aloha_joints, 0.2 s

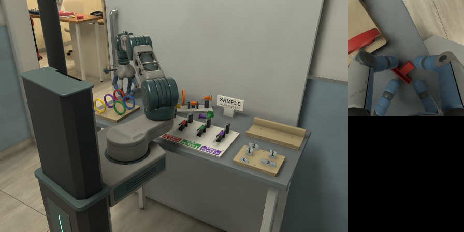R joints -1 -63 58 49 0 74 38, 464 470 34, 0 -1 -100, 91 42 0, 45, tips 0 -32 157, 32 0 158, 0 32 157, -33 0 157. Torso joints 574. Base. Camera -541 -725 682, 68 58 -45, 65 -76 1
[-0.009, -1.091, 1.014, 0.848, 0.000, 1.285, 0.668, 0.28, 0.000, -0.032, 0.157, 0.032, 0.000, 0.158, 0.000, 0.032, 0.157, -0.033, 0.000, 0.157, 0.574, 0.000, 0.000, 0.000]

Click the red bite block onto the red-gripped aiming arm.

[0.000, -1.100, 1.034, 0.862, -0.001, 1.249, 0.670, 0.28, 0.000, -0.033, 0.157, 0.033, 0.000, 0.158, 0.000, 0.032, 0.157, -0.032, 0.000, 0.157, 0.574, 0.000, 0.000, 0.000]
